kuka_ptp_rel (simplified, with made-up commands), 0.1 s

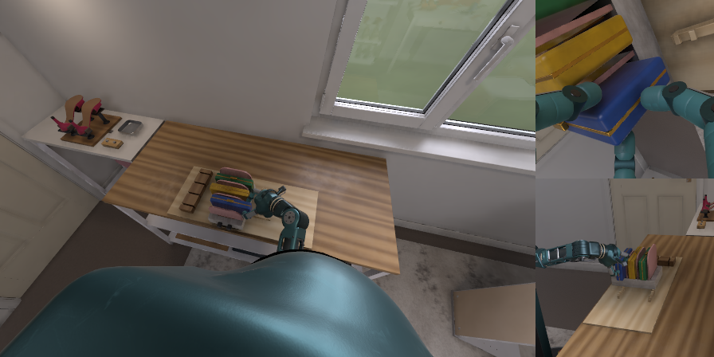R joints -14 -6 112 56 -62 154, 364 247 887, -9 63 -78, -72 -58 -39, 39, tips 0 -30 151, 20 12 149, -26 15 152. Torso joints 705. Base. Camera 94 32 1593, 50 26 -83, 45 -89 0

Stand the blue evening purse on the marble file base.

PTP_REL {A1 1.43, A2 0.08, A3 -0.08, A4 0.78, A5 -1.15, A6 -0.84}
GRIP(43.9)
SET_index({index_x -0.1, index_y 0.1, index_z 0.9})
SET_middle({middle_x 0.0, middle_y -0.3, middle_z 1.0})
